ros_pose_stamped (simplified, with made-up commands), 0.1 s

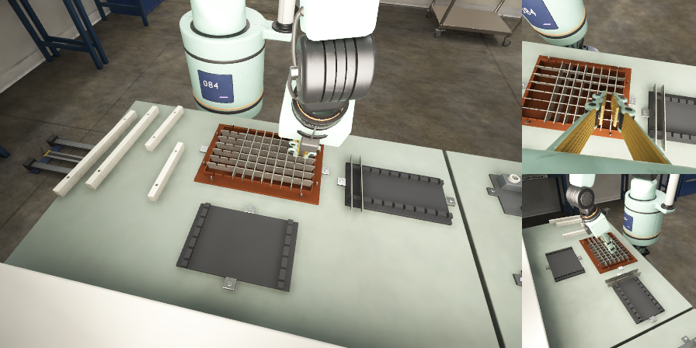R 438 333 92, -43 -2 -90, -1 100 -2, 13. Camera 909 311 581, -60 -10 -79, -20 98 3
pose: {position: {x: 0.4385, y: 0.3331, z: 0.0916}, orientation: {x: 0.004, y: -0.976, z: 0.011, w: 0.218}}
gripper: {position: 0.0130}

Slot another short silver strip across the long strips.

pose: {position: {x: 0.4435, y: 0.3876, z: 0.0906}, orientation: {x: 0.002, y: -0.976, z: 0.000, w: 0.217}}
